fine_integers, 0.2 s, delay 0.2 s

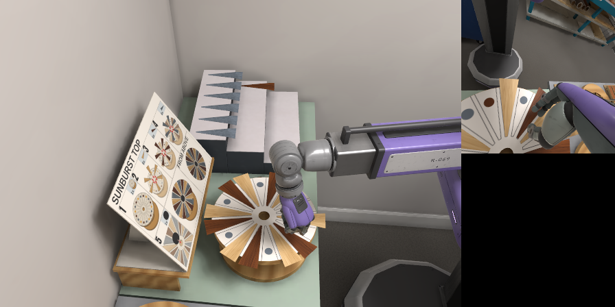R 558 141 187, 32 -27 -91, -70 58 -42, 22, tips 15 29 122, 24 66 123, 6 66 123, -8 31 78, -18 32 70. Base. Camera 587 847 1109, 12 -71 -69, -99 -13 -4
55824,14060,18651,-12291,26292,-5838,2178,1503,2924,12168,2370,6605,12277,644,6599,12279,-828,3097,7801,-1827,3219,7013,0,0,0

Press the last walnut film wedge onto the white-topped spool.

55945,13901,18587,-12300,26324,-5770,2214,1509,2869,12167,2349,6638,12301,585,6685,12319,-826,3020,7708,-1802,3243,7048,1537,-2049,0
